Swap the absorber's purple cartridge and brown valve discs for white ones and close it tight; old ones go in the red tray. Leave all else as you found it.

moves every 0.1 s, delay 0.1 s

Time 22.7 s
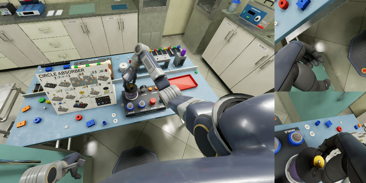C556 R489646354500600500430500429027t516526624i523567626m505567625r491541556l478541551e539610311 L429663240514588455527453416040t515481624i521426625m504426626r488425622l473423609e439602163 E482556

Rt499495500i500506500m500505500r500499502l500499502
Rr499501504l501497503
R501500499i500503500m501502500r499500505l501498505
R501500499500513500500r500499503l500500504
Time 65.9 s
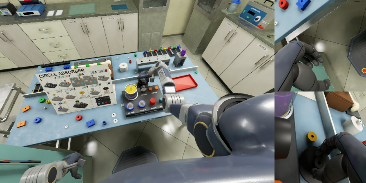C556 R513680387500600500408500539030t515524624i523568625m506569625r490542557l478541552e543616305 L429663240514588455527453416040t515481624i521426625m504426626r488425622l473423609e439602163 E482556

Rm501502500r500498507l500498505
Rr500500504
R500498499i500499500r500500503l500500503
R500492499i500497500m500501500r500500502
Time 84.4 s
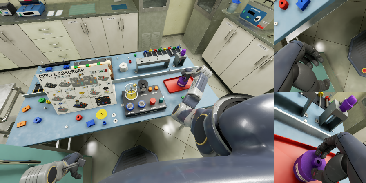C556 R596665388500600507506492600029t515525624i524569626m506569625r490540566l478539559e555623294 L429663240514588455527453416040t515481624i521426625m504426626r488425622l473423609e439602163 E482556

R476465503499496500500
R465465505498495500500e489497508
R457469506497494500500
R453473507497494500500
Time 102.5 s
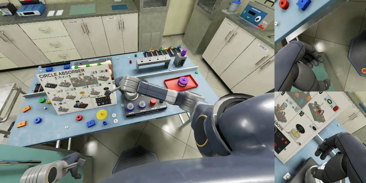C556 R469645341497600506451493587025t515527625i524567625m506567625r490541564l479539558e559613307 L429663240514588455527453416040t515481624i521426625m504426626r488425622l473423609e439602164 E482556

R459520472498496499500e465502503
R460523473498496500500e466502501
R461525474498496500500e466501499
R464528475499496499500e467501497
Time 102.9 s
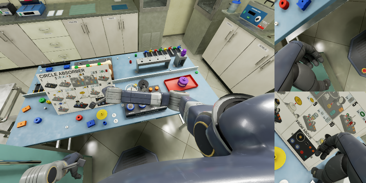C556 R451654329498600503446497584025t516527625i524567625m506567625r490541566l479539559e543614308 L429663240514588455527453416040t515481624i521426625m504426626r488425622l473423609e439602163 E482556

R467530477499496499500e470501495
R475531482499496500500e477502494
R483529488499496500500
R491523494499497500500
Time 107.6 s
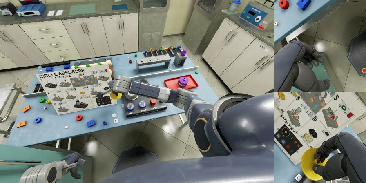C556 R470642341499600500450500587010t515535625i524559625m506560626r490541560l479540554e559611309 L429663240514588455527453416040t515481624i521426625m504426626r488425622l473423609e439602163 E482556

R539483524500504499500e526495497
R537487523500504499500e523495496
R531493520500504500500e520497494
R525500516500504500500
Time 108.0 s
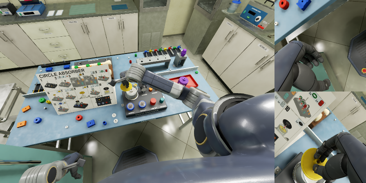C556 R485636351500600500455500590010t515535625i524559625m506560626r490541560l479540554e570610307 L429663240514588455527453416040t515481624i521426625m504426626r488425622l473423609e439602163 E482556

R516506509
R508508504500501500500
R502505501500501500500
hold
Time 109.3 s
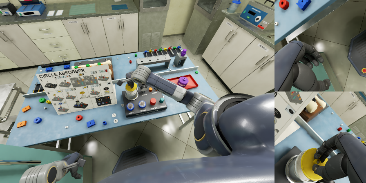C556 R490645354500600500458500591010t516534624i524559625m506559625r490542559l479541553e572614301 L429663240514588455527453416040t515481624i521426625m504426626r488425622l473423609e439602163 E482556

R500505499
hold
hold
R501504499
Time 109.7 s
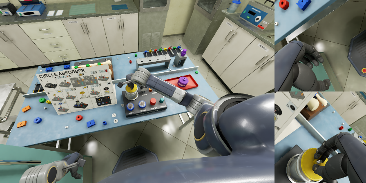C556 R490648354500600500458500591010t516534624i524559625m506559625r490542559l478541553e572614300 L429663240514588455527453416040t515481624i521426625m504426626r488425622l473423609e439602163 E482556

R501508499e502501498
R500510499
R501510499
R501510498t499506499
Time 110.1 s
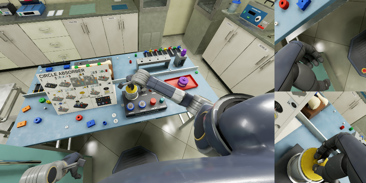C556 R490651354500600500458500591010t516534624i524559625m506559625r490542559l478541553e572615299 L429663240514588455527453416040t515481624i521426625m504426626r488425622l473423609e439602163 E482556

R501508499
R500504499
hold
hold
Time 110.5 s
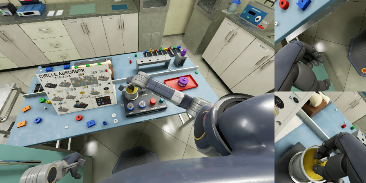C556 R490654354500600500458500591010t515534625i524559625m506559625r490542559l478541553e572616298 L429663240514588455527453416040t515481624i521426625m504426626r488425622l473423609e439602164 E482556

Rt500505498i500498499m500497499
Rt500502500i500499500m500499500
R500500499500501500500t500499500i500501500m500501500
R500498499t500498500i500503500m500502500
R500492499t500497500i500504500m500503500
R500484499t500496500i500505500m500504500
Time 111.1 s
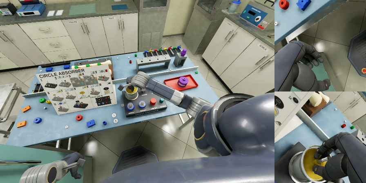C556 R490653354500600500459500591014t514532625i524561625m506561625r490542559l478541553e572616298 L429663240514588455527453416040t515481624i521426625m504426626r488425622l473423609e439602164 E482556

R501476499t500494500i500505500m500505500r500500502l500500502
R501472500501499500500t501497500i500502500m500502500e502489512
R503476502501496500500t501493500i500507500m501507500r500497504l501498503e505488512
R506485507500493500500r500498505l501498503
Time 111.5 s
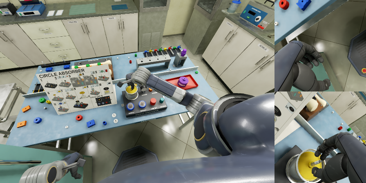C556 R490643354500600501458499591023t515527625i524566625m506566626r490542561l478541555e573612302 L429663240514588455527453416040t515481624i521426625m504426626r488425622l473423609e439602163 E482556

R513496517500490500500r500498503l500498503
R520505527500488500500r500500502l500500502
R525514533500488500500r500500502
R527520536500488500500l500500501
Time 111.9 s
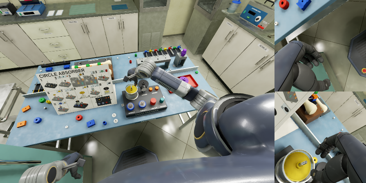C556 R496643363500600500444500583034t515522625i524571625m507571626r490540565l479539559e578608303 L429663240514588455527453416040t515481624i521426625m504426626r488425622l473423609e439602164 E482556

R527525537500488501500l500500501
R526528535500487501500
R524532532501487500500e498493508
R520535528501487500500
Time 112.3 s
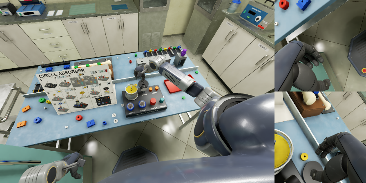C556 R508655379500600499430500571035t515522625i524571625m507571626r490540566l479539560e580605305 L429663240514588455527453416040t515481624i521426625m504426626r488425622l473423609e439602163 E482556

R515534520501487500500
R510531513501488500500
R506524506501491500500
R503516502500493500500
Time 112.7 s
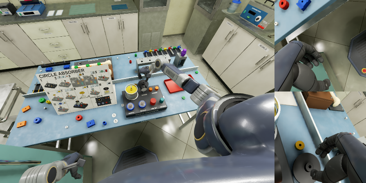C556 R514669387500600500418500557035t515522625i524571625m507571626r490540566l479539560e574606308 L429663240514588455527453416040t515481624i521426625m504426626r488425622l473423609e439602163 E482556

R501507499
hold
R500499499
hold
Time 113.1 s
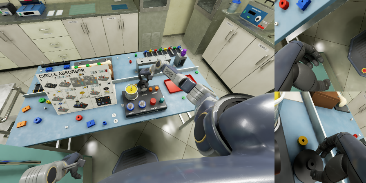C556 R514672387499600499416500554035t515522625i524571625m507571626r490540566l479539560e572606309 L429663240514588455527453416040t515481624i521426625m504426626r488425622l473423609e439602163 E482556

R500500499
R500506499
R500512499
R500514499
R500514499
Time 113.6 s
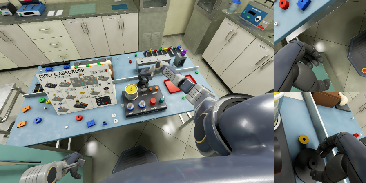C556 R514676387499600499416500554035t515522625i524571625m507571626r490540566l479539560e570607309 L429663240514588455527453416040t515481624i521426625m504426626r488425622l473423609e439602163 E482556

R500511499
R500506499t500506500i500496500m500495500
R500502499501500500500t500507500i500495500
Rt500506500i500495500m500494500
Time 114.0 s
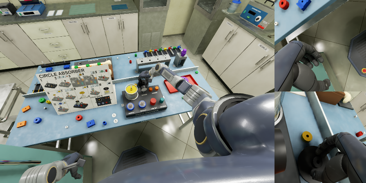C556 R514680387500600500416500554030t515524625i524569625m507569626r490540566l479539560e568608308 L429663240514588455527453416040t515481624i521426625m504426626r488425622l473423609e439602163 E482556

Rt500506500i500495500m500494500
Rt500506500i500495500m500494500
R500501499t500502499i500495500m500500499
Rt500506498i500498499m500497498r500500499
Rt501512496i499497498m499494497r500500498l500500498
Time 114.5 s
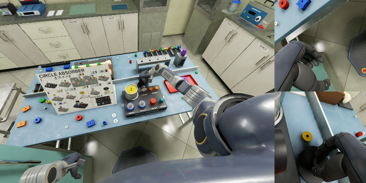C556 R514680388500600500416500554021t515528625i524564625m507564625r490540566l479539560e568608309 L429663240514588455527453416040t515481624i521426625m504426626r488425622l473423609e439602163 E482556

Rt501517495i499495498m499492497r500500497l501500497
Ri499494498r500500497
Ri499493498r500500497l501501497
R500499499r500500497
R500492499r500500497l500500498
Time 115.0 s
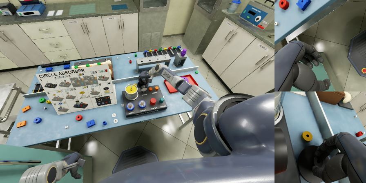C556 R514680388500600500416500554019t515530624i524564625m506564625r491540562l479540556e568608308 L429663240514588455527453416040t515481624i521426625m504426626r488425622l473423609e439602163 E482556

R501483499500501500500r500500497l500500498e509493502
R501470499500502500500e515490502
R499459498500504500500r500501498l500501498e518489501
R497451495500507500500e520488500
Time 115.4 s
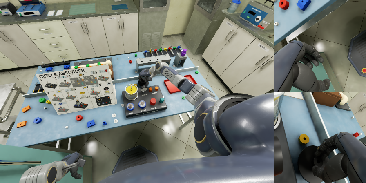C556 R514671387500600500417500555019t515530624i524564625m506564625r491540559l479540553e574605308 L429663240514588455527453416040t515481624i521426625m504426626r488425622l473423609e439602163 E482556

R496447493500509500500e519486500
R494448489500510500500r499501498l500501499e517486501
R491449486500510500500e513486502
R487452481499510500500e509487503
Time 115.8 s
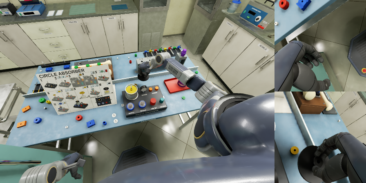C556 R512649384500600501425500566019t515530624i524564625m506564625r490541557l478541552e582599308 L429663240514588455527453416040t515481624i521426625m504426626r488425622l473423609e439602163 E482556

R483456476499511500500r500502499l500501499e506489504
R478465469500511500500e502493504
R474474463500510500500
R472488459499510500500
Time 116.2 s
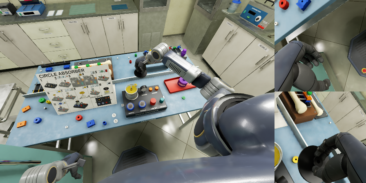C556 R503632373500600501436499577019t515530624i524564625m506564625r490543556l478542551e583596309 L429663240514588455527453416040t515481624i521426625m504426626r488425622l473423609e439602163 E482556

R472501459499511500500
R475511465500510500500
R481516473500510501500
R489516483499508501500e490511497
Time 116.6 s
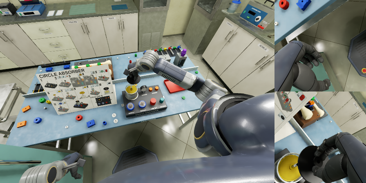C556 R492633357500600501449500586019t515530624i524564625m506564625r490543556l478542551e577602309 L429663240514588455527453416040t515481624i521426625m504426626r488425622l473423609e439602163 E482556

R495513491499505500500e495506498
R498507496e497503499
Re499501500
R500500499
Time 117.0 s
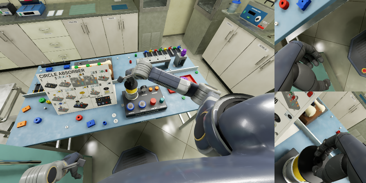C556 R490638354500600500455500589019t515530624i524564625m506564625r490543556l478542551e576604308 L429663240514588455527453416040t515481624i521426625m504426626r488425622l473423609e439602163 E482556

hold
R501500499
R501504499501500501500
R501508498
R501509498
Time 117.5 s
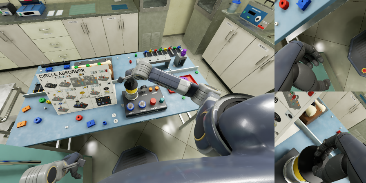C556 R490639354499600500455499589019t515530624i524564625m506564625r490543556l478542551e576605307 L429663240514588455527453416040t515481624i521426625m504426626r488425622l473423609e439602163 E482556

R501509499500500501500
R500511499
R500512499i498492498
R500510499
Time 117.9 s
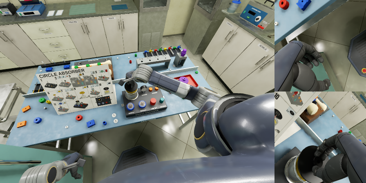C556 R490644354498600500455499589019t515530624i524564625m506564625r490543556l478542551e576608305 L429663240514588455527453416040t515481624i521426625m504426626r488425622l473423609e439602163 E482556

R501507499
R501504499t501512497i499493498m501494498
Rt501510498i499494499
Rm500495499
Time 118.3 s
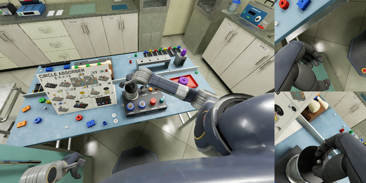C556 R490647354498600500455499589019t515530624i523564625m506564625r490543556l478542551e576609303 L429663240514588455527453416040t515481624i521426625m504426626r488425622l473423609e439602163 E482556

Rt501511497i499495498
Ri499495498
R500500499499500498500
R500501499498500496500
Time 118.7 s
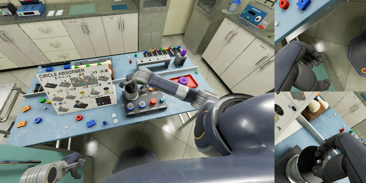C556 R490647354499600500455499589019t515530625i523564625m506564626r490543556l478542551e576608304 L429663240514588455527453416040t515481624i521426625m504426626r488425622l473423609e439602163 E482556

R499501500
R499501500
R499500500
R499500499
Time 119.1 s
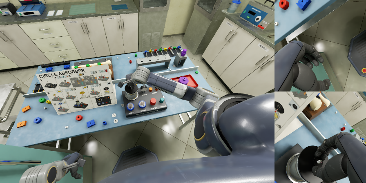C556 R490648354502600498455502589019t515530624i523564625m506564626r490543556l478542551e575608305 L429663240514588455527453416040t515481624i521426625m504426626r488425622l473423609e439602163 E482556

hold
R499501499
R500501499501500501500
R501501498501500502500
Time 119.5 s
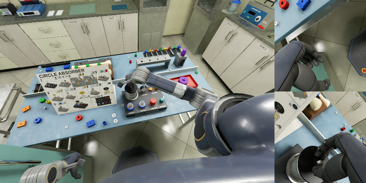C556 R489648354502600499455502589019t514529625i523564625m506564626r490543556l478542551e575608305 L429663240514588455527453416040t515481624i521426625m504426626r488425622l473423609e439602164 E482556

R502502498501500502500t502513496i499494498m500494497e505501496
R502502498501500502500
R501501499t501513497
Rm500494498
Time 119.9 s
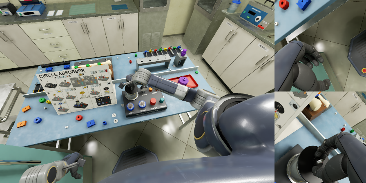C556 R490649354499600500455499589019t515530624i523564625m506564625r490543556l478542551e576609303 L429663240514588455527453416040t515481624i521426625m504426626r488425622l473423609e439602163 E482556

hold
Rt501514496
Rt501510498i499495499m500495499
Rt500503499i500498499m500498499
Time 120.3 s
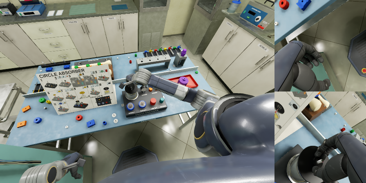C556 R490649354499600500455499589019t515530625i523564625m506564626r490543556l478542551e576609304 L429663240514588455527453416040t515481624i521426625m504426626r488425622l473423609e439602164 E482556

R501500499501501500500t500499500i500501500m500501500
Rt500498500i500502500m500502500
R501498498t500497500i500503500m500503500
R500492499t500496500i500504500m500504500
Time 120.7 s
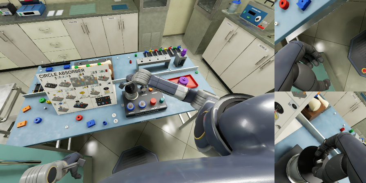C556 R490649354499600501455499590024t514528625i523566625m506566626r490543556l478542551e576609303 L429663240514588455527453416040t515481624i521426625m504426626r488425622l473423609e439602164 E482556

R500485499t500494500i500506500m500505500r500498504l500498503
R501479500t501496500i500503501r500499504l501497505
R501477503500498500500t501497500i500502501m500503500r500498507l500499503
R502484512500492500500i500501500l501499505
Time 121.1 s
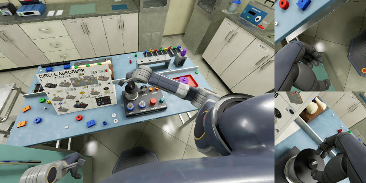C556 R490641354499600501455499589034t515522625i523571626m506571626r490541561l478540555e576606306 L429663240514588455527453416040t515481624i521426625m504426626r488425622l473423609e439602163 E482556

R505494523500487500500r500500503e508483510
R508507534500485500500t500499500r500500502l501499504e507483509
R510518541500483500500r500500502l500500502
R509529540500482500500
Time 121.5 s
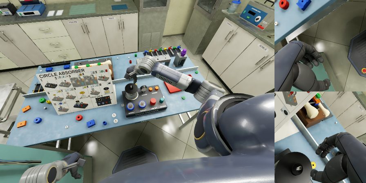C556 R493644368499600500436500577036t515521625i523572625m506572626r490540565l479539559e578600310 L429663240514588455527453416040t515481624i521426625m504426626r488425622l473423609e439602164 E482556

R508537535500483500500r500500501
R506543528501483500500
R505546521501483500500
R503543512501482500500
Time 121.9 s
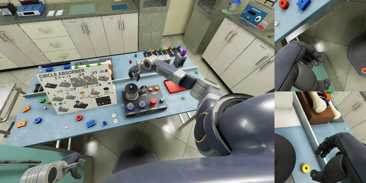C556 R496661381500600500418500558036t515521625i523572625m506572626r490540566l479539560e572601313 L429663240514588455527453416040t515481624i521426625m504426626r488425622l473423609e439602163 E482556

R502537505501483500500
R501527502501486500500
R500518500501489500500
R500509499
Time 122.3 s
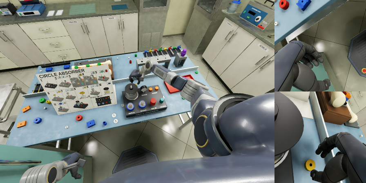C556 R496674383500600500408500539036t515521625i523572625m506572626r490540566l479539560e563604314 L429663240514588455527453416040t515481624i521426625m504426626r488425622l473423609e439602163 E482556

R500503498500498500500
hold
R501499499
hold
R501505499
